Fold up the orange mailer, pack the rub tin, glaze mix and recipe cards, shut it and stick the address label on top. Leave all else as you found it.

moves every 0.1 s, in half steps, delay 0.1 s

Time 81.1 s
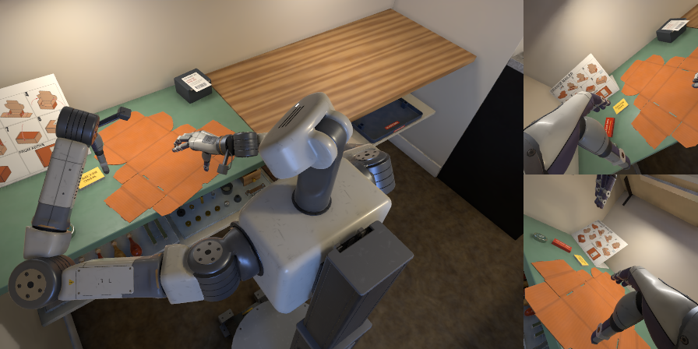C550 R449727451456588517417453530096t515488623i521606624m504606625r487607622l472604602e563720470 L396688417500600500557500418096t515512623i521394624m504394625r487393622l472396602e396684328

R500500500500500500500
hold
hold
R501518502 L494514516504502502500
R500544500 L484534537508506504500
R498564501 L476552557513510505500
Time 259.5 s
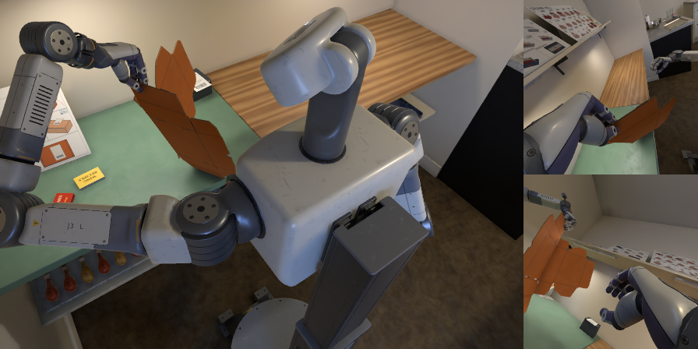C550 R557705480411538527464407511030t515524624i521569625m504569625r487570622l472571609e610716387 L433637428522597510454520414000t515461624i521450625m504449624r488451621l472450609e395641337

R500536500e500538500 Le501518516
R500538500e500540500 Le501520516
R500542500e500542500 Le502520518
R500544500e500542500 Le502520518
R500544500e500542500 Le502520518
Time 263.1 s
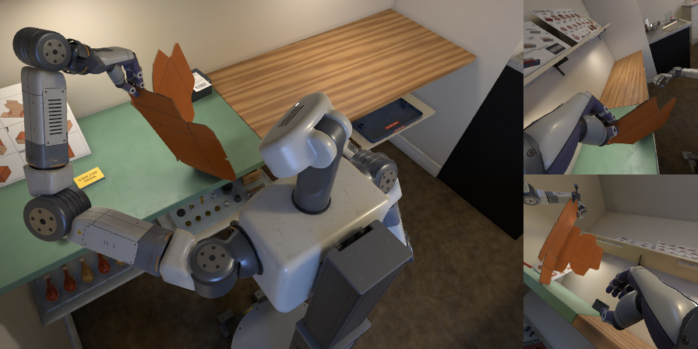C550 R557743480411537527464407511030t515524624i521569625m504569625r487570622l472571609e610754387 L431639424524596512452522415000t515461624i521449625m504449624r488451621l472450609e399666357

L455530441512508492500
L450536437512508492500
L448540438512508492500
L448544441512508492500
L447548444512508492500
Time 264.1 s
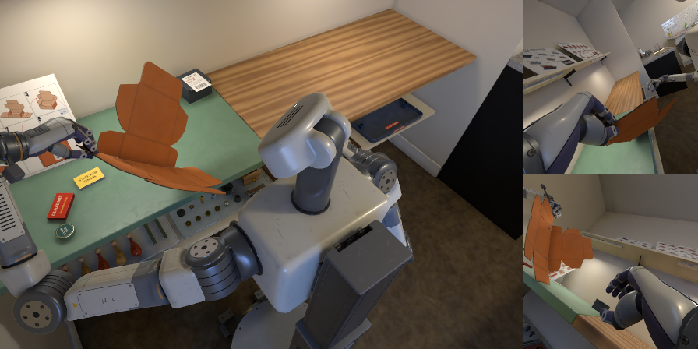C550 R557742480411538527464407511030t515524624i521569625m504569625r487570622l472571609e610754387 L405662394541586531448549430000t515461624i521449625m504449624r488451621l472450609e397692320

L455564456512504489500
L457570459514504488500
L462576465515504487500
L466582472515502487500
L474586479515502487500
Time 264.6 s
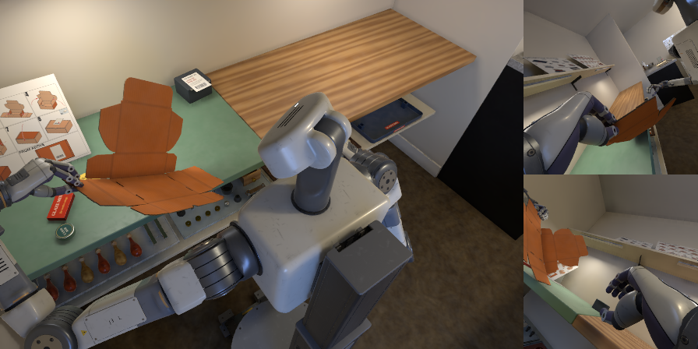C550 R557742480411538527464407511030t515524624i521569625m504569625r487570622l472571609e610754387 L394680384550576541452564440000t515461625i521449625m504449624r488451621l472450609e404703306

L480588485517502486500
L487588495517500486500
L495590503517500486500e532562507
L502590511518500488500e536560510
L507590514518498488500e538560513
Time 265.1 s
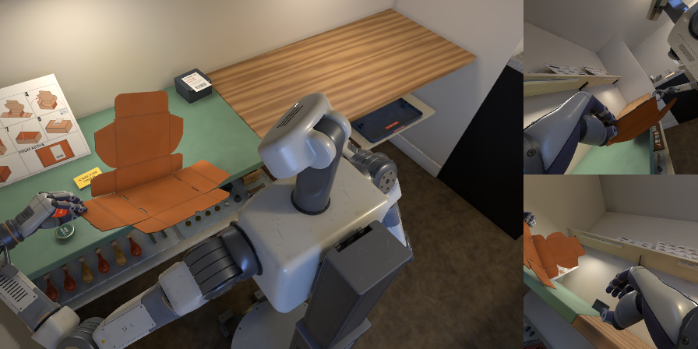C550 R557742480411538527464407511030t515524624i521569625m504569625r487570622l472571609e610754387 L391703382559561553462579452000t515461625i521449625m504449624r488451621l472450609e412720306

L514588517518496488500e541560513
L521588517517496486500
L526586516515496487500
L527584518517494489500r501505497
L532582522517494489500
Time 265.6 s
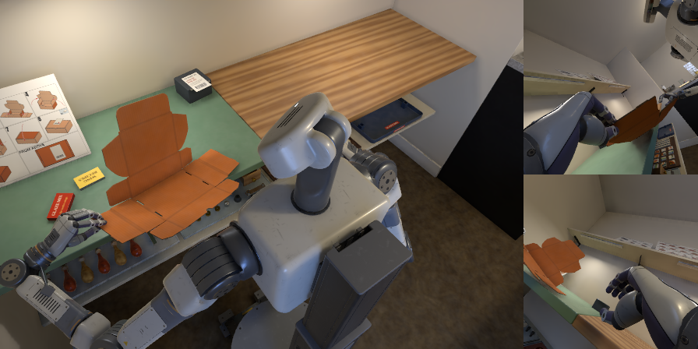C550 R557742480411538527464407511030t515524624i521569625m504569625r487570622l472571609e610754387 L396726387564544564473590465000t515461624i521449625m504449624r488451621l472450609e423736310

L536578524517494489500
L536570521515494490500e545536516
L532560519512494492500e538528513
L527550515510496493500e531522513
L523540513509498496500
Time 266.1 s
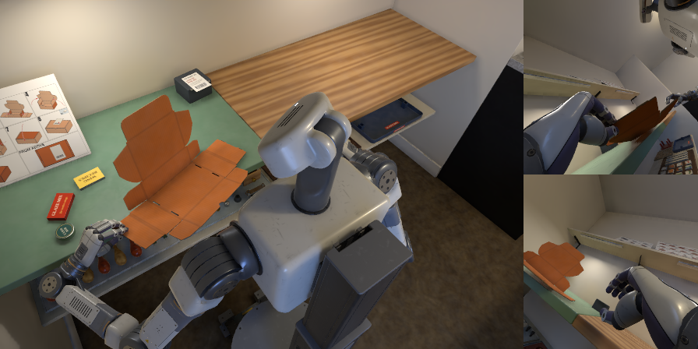C550 R557742480411538527464407511030t515524624i521569625m504569625r487570622l472571609e610754387 L404744393563529572484596476000t515461624i521450625m504449624r487450621l472450609e436748315

L521536513508498497500
L518536512507498495500
L517536510507498495500
L517534510507498495500
L517532510507498495500
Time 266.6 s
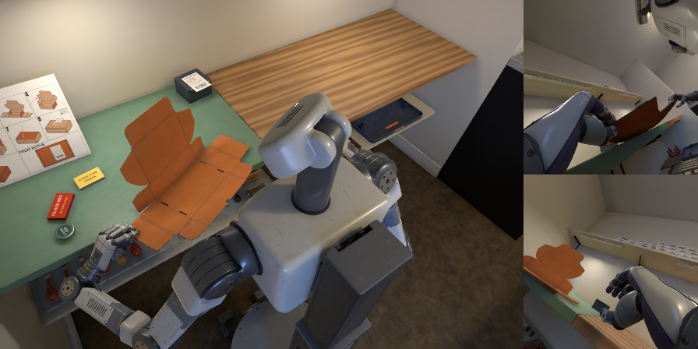C550 R557742480411538527464407511030t515524624i521569625m504569625r487570622l472571609e610754387 L409754396562521576488598483000t515461624i521450625m504449624r487450621l472450609e441752319

L514530510507498495500
L509518506503498498500
hold
hold
R473506482499496498500
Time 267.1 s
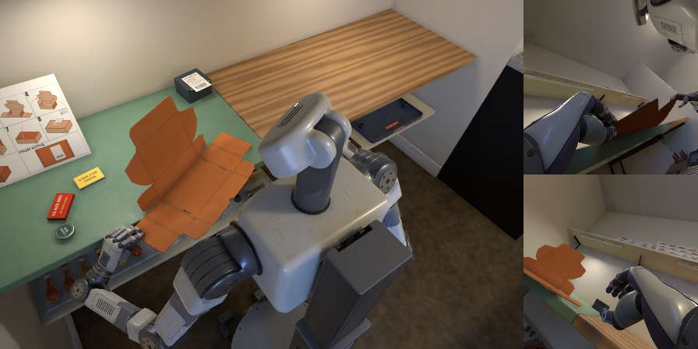C550 R557742480411538527464407511030t515524624i521569625m504569625r487570622l472571609e610754387 L412759398561516577490599487000t514461625i521450625m504449624r487450621l472450609e444754322

R445514465498494497500
R424520453498490497500e495498472
R415522446495490496500e506492474 Lt503461478r501505498
R413522443495488496500e515488480
R413522443497488495500e514490485
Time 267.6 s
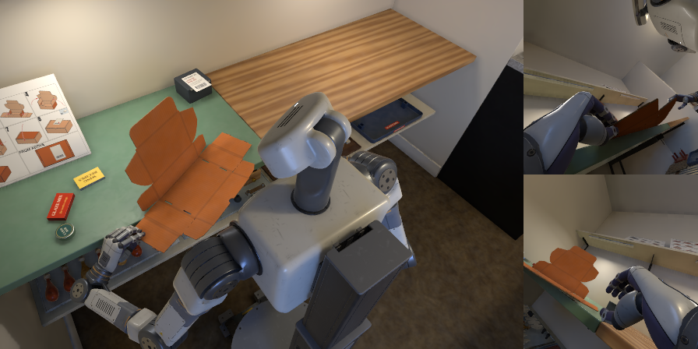C550 R540747469411541520461409511030t515524624i521569625m504569625r487570622l472571609e609753382 L412759398561516577490599487000t514461625i521450625m504449624r487450622l472450609e444754322

R413522443497488495500e502496489
R413522443495490496500e492502491
R413522443495490496500e502500503
R411522444497488495500e501502509
R412520449498490497500
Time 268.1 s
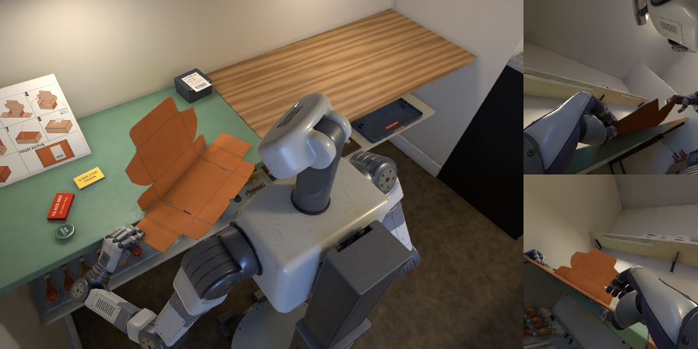C550 R516753453411545509456411510030t515524624i521569625m504569625r487570622l472571609e610752380 L412759398561516577490599487000t514461624i521450625m504449624r487450622l472450609e444754322

R410518453499494498500e480512509
R416514463e485512517 L500502500
R430510475
R442506493
R451502507
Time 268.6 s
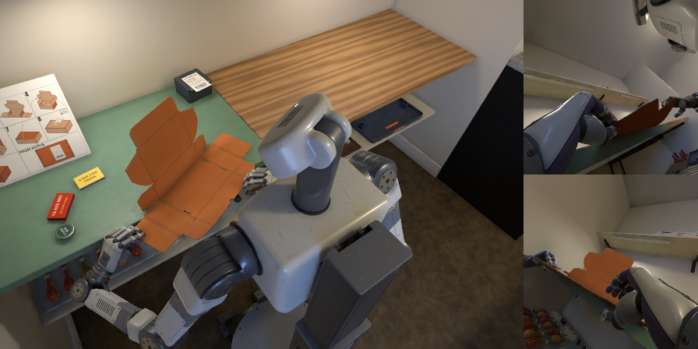C550 R495757443411546505455411509030t515524624i521569625m504569625r487570622l472571609e605755383 L412759398561516577490599487000t514461624i521450625m504449624r487449622l472450609e444754322

R459502514
R462502516e482510534
R477500509
hold
hold
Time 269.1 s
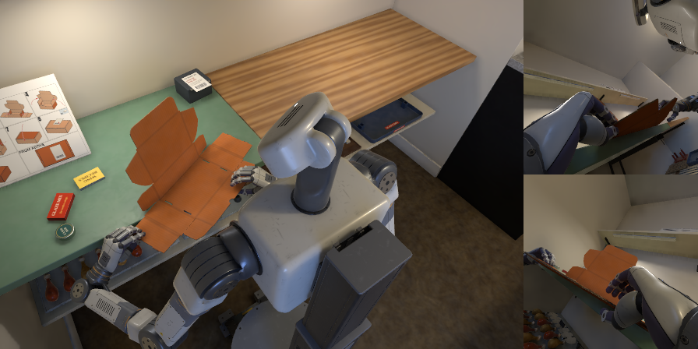C550 R486757446411546505454411509030t515524624i521569625m504569625r487570622l472571609e599758390 L412759398561516577490599487000t514461624i521450625m504449624r487449622l472450609e444754322

hold
hold
hold
Re516496520
Re540488548
Re551482567 Lt504461478i498529482r501506497
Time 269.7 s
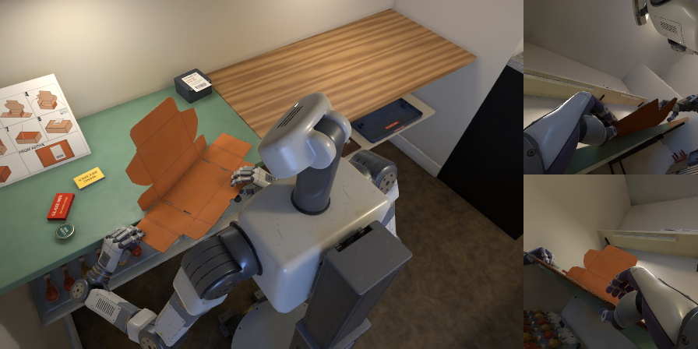C550 R486757446411546505455411509030t515524624i521569625m504569625r487570622l472571609e601758391 L412759398561516577490599487000t514461624i521450625m504449624r487449622l472450609e444754322

Re546478568
Re537478562
Re529478557
Re523480552
Re520480547
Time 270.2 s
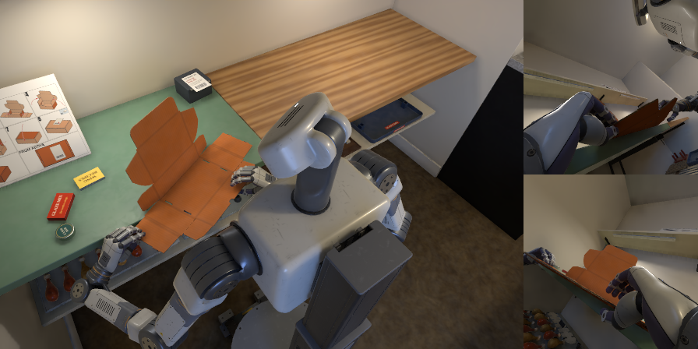C550 R486757446411546505454411509030t515524624i521569625m504569625r487570622l472571609e612752408 L412759398562516577490599487000t514461625i520450625m504449624r487450622l472450609e444754322

Re515482543
Re513482540
Re511482538
Re508482536
Re506482534
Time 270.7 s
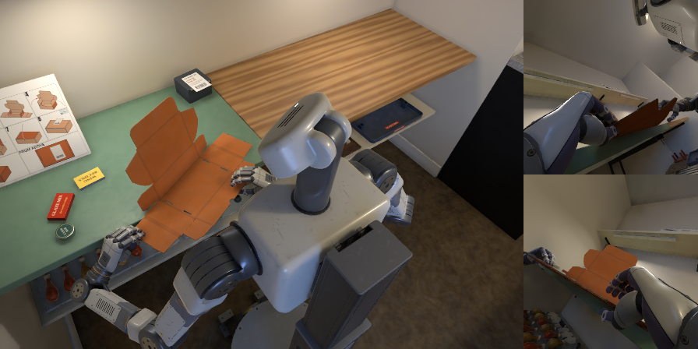C550 R486757446411546505454411509030t515524624i521569625m504569625r487570622l472571609e616747420 L412759398562516577490599487000t514461625i520450625m504449624r487450622l472450609e444754322

Re506482534
Re505482535
Re505482535
Re502480535
Re501478538
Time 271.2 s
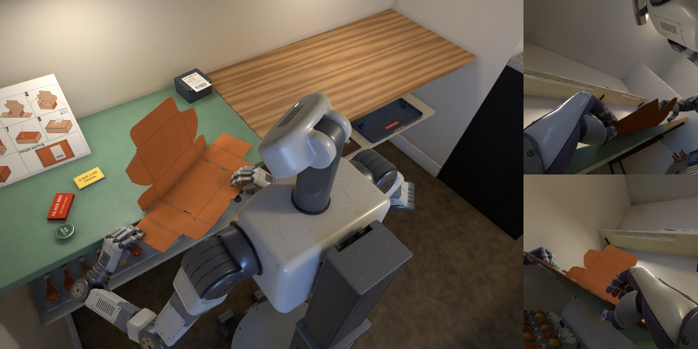C550 R486757446411546505455411509030t515524624i521569625m504569625r487570622l472571609e618743429 L412759398562516577490599487000t514461625i520450625m504449624r487450622l472450609e444754322

Re500478539
Re499476542
Rt500504500i500495500m500495500r500494500l500495500e497476541 Lt503469485i498522488m501504497r501505498
Lt500489496i500508497m500501499r500502499
R500502500501500502500i500495500m500495500r500494500l500495500 Lt500501500i500499500m500499500r500499500l500499500
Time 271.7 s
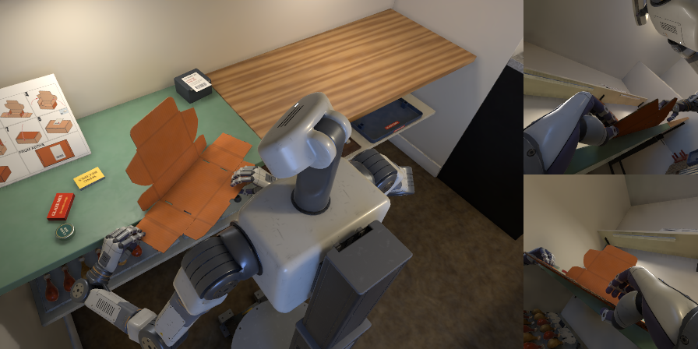C550 R486757446411546506454411509026t515526624i521567625m504567626r487567622l472569609e618736439 L412759398562516577490599487000t515462625i521450625m505449624r487450622l472450609e444754322

R501502497501500504500t500503500i500495500m500495500r500494500l500494500 Lt500503500i500497500m499497501r500497500l500496500
R501502497t500503500i500495500m500495500r500494500l500494500 Lt500504500i499494500m500495500r500495500l499495500
R500504500502500503500t500503500i500495500m500494500r500494500l500494500 Lt500515499i500482500m500485500r500485500l500481500
R500504500t500504500i500495500m500494500r500494500l500494500 L497500495t500526499i499473499m500474500r500474500l499474501
Rt500504500i500495500m500494500r500494500l500494500 L483500471t500533499i500469500m500470501r500468501l500468500
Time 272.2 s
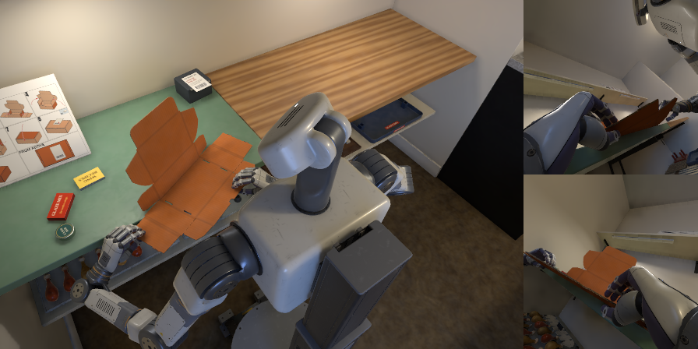C550 R486758446410543506457410508013t515531624i521559625m504559626r487558622l472560609e617736440 L412759398562516577490599487020t515473625i521437626m504438624r487439622l471437610e444754322

Rt500504500i500495500m500494500r500494500l500494500 L470494445t501529500i500467500m500469501r501465500l499472496
Rt500504501i500494500m500495500 L467472440492494506500t500519500m500477500l500480494
Rt500504500i500495500m500500499 L475446452483488511500r501487499l502490496e501480424
R502500499 L487424470477484516500r500496499l501493497e509478414
Rt501516494i499491496m501494497r500495499l501496500 L499414488475482517500m500498500l501495497e514478421
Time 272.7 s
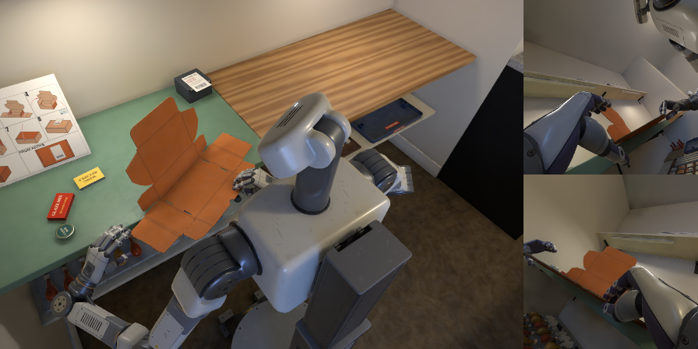C550 R486758446410543506457410508003t515535625i521553626m504554626r487552622l472553610e617736440 L405751386556526579486597478094t515508624i521399626m504399625r488398622l472402606e442751312

Rt503531485i498482491m501489496r501494497 L505418504474480515500e513478431
Rt506541476i498476486m501486494r502492496 L508430512472478512500l500498499
R500502500500500500500t506539477i497477487r502492496 L511444519471476508500
R501502497t505539477i496477488r501494497 L514454527472476505500
R499504491499506498500m500487493 L515464533472476502500
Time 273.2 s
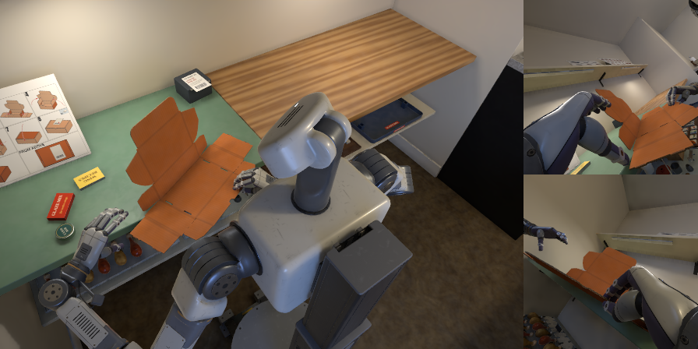C550 R486757446410542506458409507000t516539624i521552625m505552625r488550622l473549610e617736440 L406734388536553577482585450094t515508624i521399625m504398625r487398622l472399604e445744294

R498504482499514498500i497476487 L516472538471476500500
R495504475499520498500 L517478539470476499500
R494504470499522498500 L518480541470476499500
R493504468499524498500 L519482543470474499500
R490504468499526498500m497486492r501493497 L520484544470474499500e434410470
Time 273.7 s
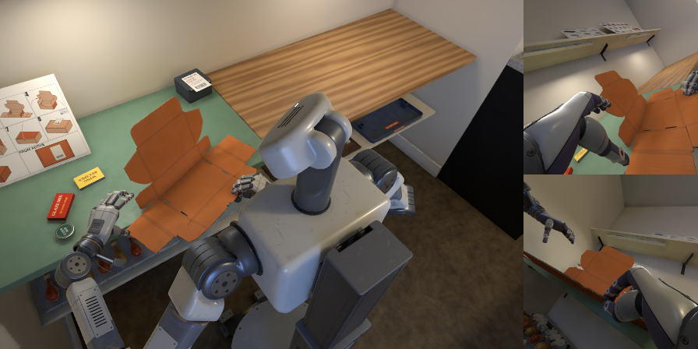C550 R485757441411542519460409513000t516539624i522551625m508552625r487550622l473549610e618744426 L410727398521573565496567426094t515508624i521399625m504398625r487398622l472398604e439734284

R490504468498528497500 L523488547472476498500
R489504469498528497500 L525494551472476495500e420414514
R488504472499526498500 L529500553473476492500e433458543
R487506477499524498500e463512399 L531504556474476491500e445494564
R489504481499520498500 L533512560477476487500e460528583
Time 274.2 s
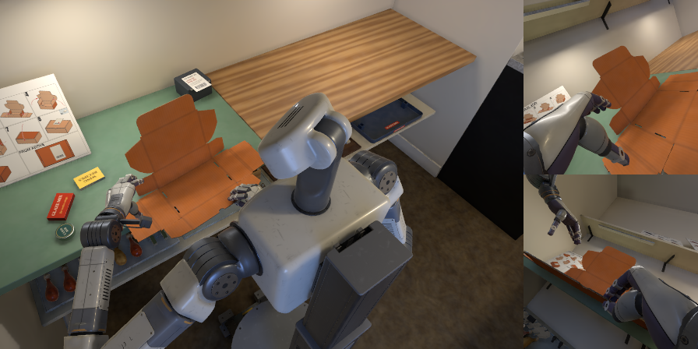C550 R482757433418542539464409522000t515539624i521551625m504551625r487550622l473549610e611754393 L418726410512587548516546412094t515508624i521399625m504398625r487398622l472398604e420714285

R490504482499518498500t506538477m501487493r502492496 L537520565479476483500e476560603
R492504488499512498500 L545528569482478481500e495580617
L550532573481476479500
L552534576480476477500
L554534579480476477500
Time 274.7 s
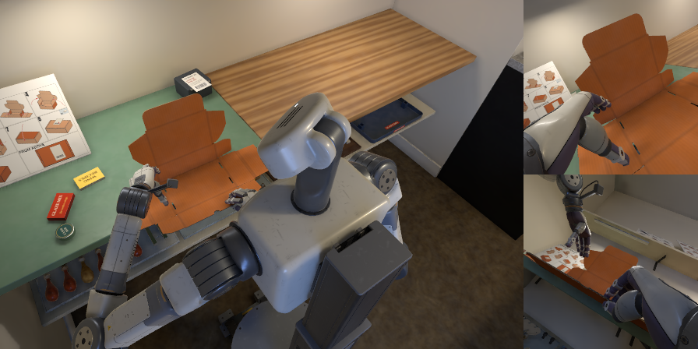C550 R480757430423542548466409526000t516539623i521551625m501551625r487549622l473549610e605754379 L429733428519592534541524412094t515508624i521399625m504398625r487398622l472398604e415729312

L551534572481478479500
L546530563483480482500
L532520543488486489500
L514508520
Rt505538478r501494497 L502502503
